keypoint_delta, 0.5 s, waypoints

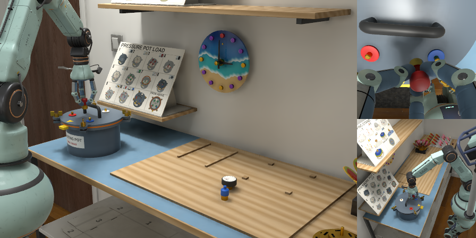R -376 443 1684, 2 100 -5, 37 -5 -93, 8, tips 0 -10 145, 13 6 146, -10 6 146. Base. Camera 658, 0 29 96, 100 0 0

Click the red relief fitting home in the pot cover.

R438511551487501535514497466t501533474i457478454m541477456 B500500500
